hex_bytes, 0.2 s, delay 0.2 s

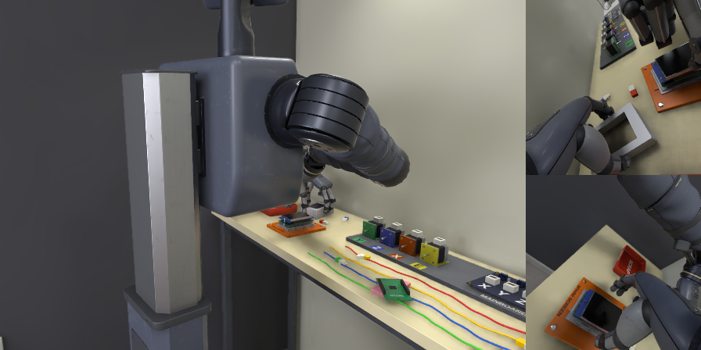R 107 366 1278, 0 100 -1, -50 1 87, 75, tips 15 2 125, 24 92 126, 7 91 125, -10 40 66, -22 39 60. L 197 413 1433, 0 100 0, -74 0 68, 62, tips 15 -7 124, 24 -85 125, 7 -85 125, -10 -43 56, -22 -41 51. Base. Camera 440, 0 20 98, 100 0 0

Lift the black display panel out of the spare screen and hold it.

7F781F84F8078047DD4887FE8288008017CF8007FF7C480080080080080080080080080080080080080080E800800800800800800800800800800800800800800800800800800
